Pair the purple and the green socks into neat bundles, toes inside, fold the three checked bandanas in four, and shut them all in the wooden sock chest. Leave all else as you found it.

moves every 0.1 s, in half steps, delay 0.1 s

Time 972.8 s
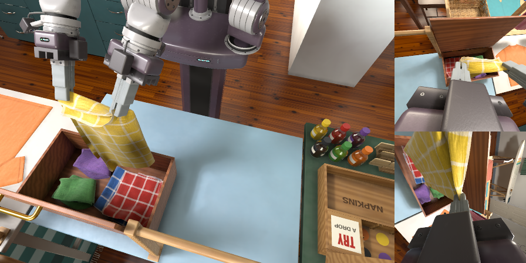C556 R431605339490577437487436424003e448532438 L462602327462577449417496556002e524541411

R503564516510504496500 L503568503506502492500
R505564515509502498500 L503566503508502493500
R505562515509502498500 L504562505508502493500
R503556513509502498500 L504554505505500493500
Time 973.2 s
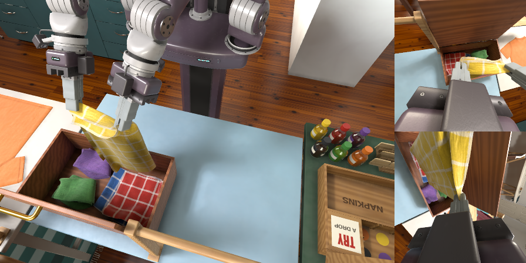C556 R432618342490581443484442420003e447534432 L462616327465582454418497557002e521545406

R504542510 L505540503503500495500
R502526509504500499500 L504526502
R502510506 L504512502502500499500
R501502504
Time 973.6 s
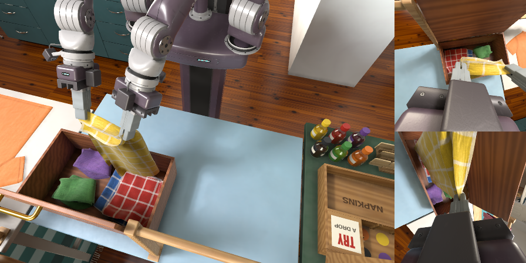C556 R432626343491584446483446418003e446535429 L462624328467584456418498557002e519547405

hold
hold
hold
hold
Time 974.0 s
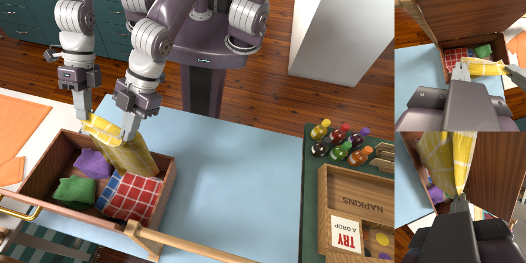C556 R432627343491584446483446418003e446535429 L462624328467584457418497557002e519547404

hold
R500498503
R500500503 L504500502
R501506507 L505506503
R502514511 L504516502502500499500
R501528507504502502500 L503530497503500497500
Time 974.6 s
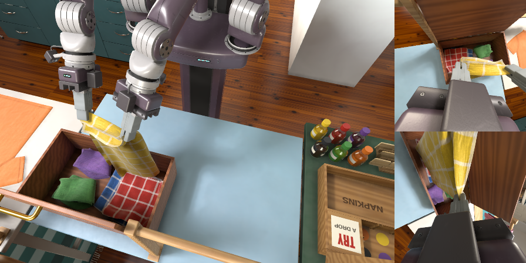C556 R433628344491584446483446418003e446536429 L462625328467584457418497557002e519547404

R498536494506502500500 L501538489502500496500
R492532475507500499500 L498534473500500494500
R486526459507500499500 L494528460
R485526452 L492528457499502496500
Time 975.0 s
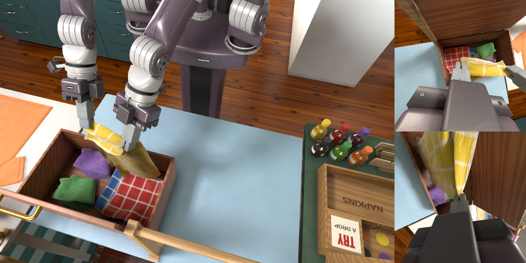C556 R431635339491586450482450415003e445540421 L461633323469586459418498558002e515553398

R486528454503502500500 L493530458496502495500
R486530456 L494530460
R487532458500502500500 L493532461
R487532458500502500500 L493534461497500497500
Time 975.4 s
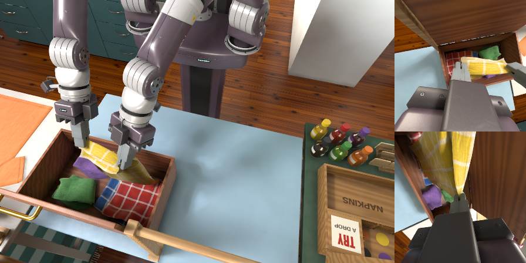C556 R429641331491587452481451415003e443545413 L459639316470586458419500559002e512558393

R486534456 L494536463496502498500
R486534456 L494536463496502498500
R487536458 L494536463494502500500
R489538460 L494538466493502498500
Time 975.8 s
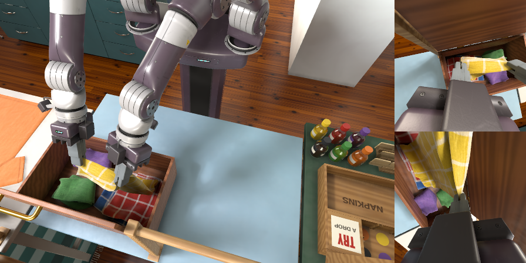C556 R426649321491588452481452415003e441554404 L457647307470585457420502560002e509566386

R488540462 L495540470492502499500
R490542467 L498542473494504500500
R492544470 L497546476494504500500
R493546474497502503500 L498546483496502498500
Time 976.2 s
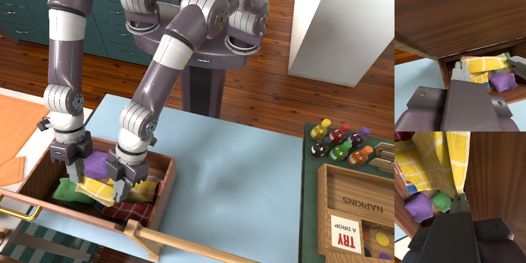C556 R424660312491588452481452415003e439566394 L455657300469584454422505562002e506577379

R493542480 L499542487496502498500
R495530488 L501530492496502498500
R498516494 L503518497
L504506502
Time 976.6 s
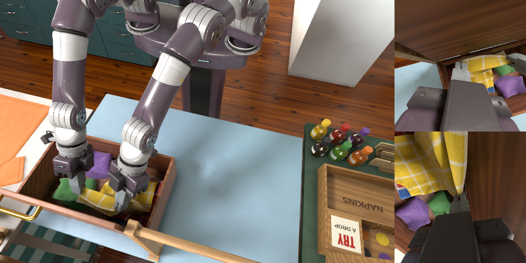C556 R423667309491587452481451415003e438573391 L454664298469583453422507563002e505583377

R500498500498500501500
L504500502
hold
hold
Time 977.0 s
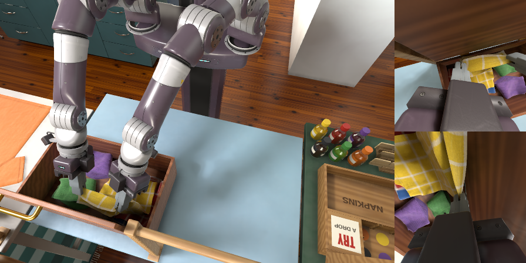C556 R423667309490587451481450415003e438573391 L454665298469583453422507563002e505583377

hold
R502490506 L505490506
R504480510 L505480509
R506464519499502498500 L507466515503496500500
R507452526499504498500 L510454521504494502500
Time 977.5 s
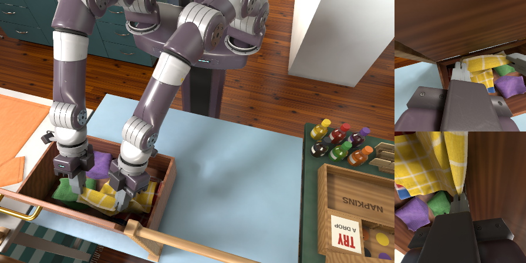C556 R424665310490587451481450415003e439570393 L454662299469583453422507562002e506580378

R509442532499504498500 L510444526504494502500
R509440535 L512442529504496502500
R510442536502502499500 L513442531504496502500
R512442538502502499500 L512444532
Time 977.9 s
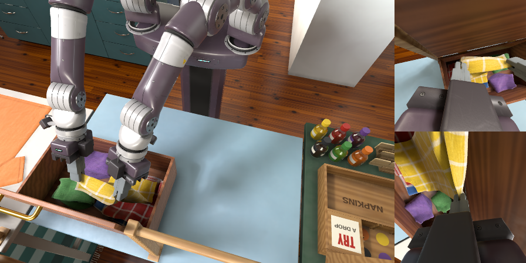C556 R425654316491586450478450416003e440559400 L456651304469583454420504560002e508570383

R511444540500502500500 L513446534503498500500
R511446543 L512448535
R511448546498500501500 L512450538501500502500
R511450549497500500500 L511450540
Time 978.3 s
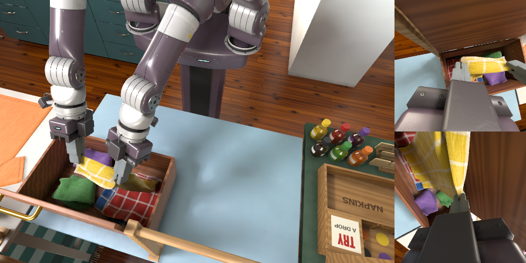C556 R427643325490586450478449417003e442549409 L458640311469584455419502559002e511560390

R508452549497500500500 L510452542
R506452550497500503500 L508452543503500500500
R502450548 L504450541
R495448546498502501500 L500450543501502502500
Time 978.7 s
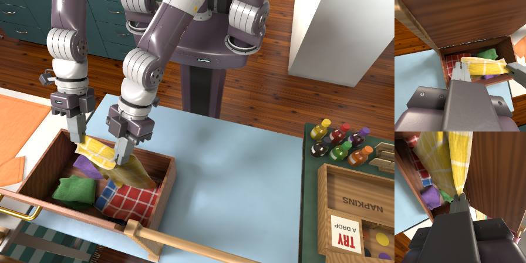C556 R429633335490585448478447418003e444540421 L458631319468584456419500559002e515553398

R487450546500502503500 L490450543501502504500
R477454547500502506500 L481454543501502504500
R467466547501502507500 L471466543502502506500
R457478548502502509500 L461478544504502505500
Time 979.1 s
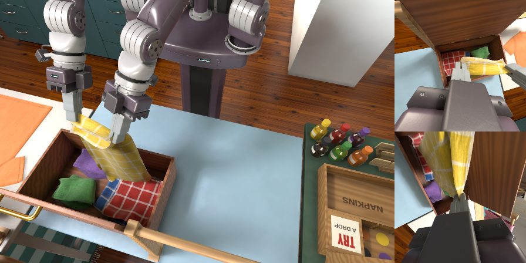C556 R426625343488584447478446419003e445536429 L456622327465583457420498560002e516548403

R453492544504502507500 L455492539504502505500
R451500538504502507500 L454498532504502505500
R460502527502502506500 L466502522504500505500
R473502518502502506500 L478502514503500503500
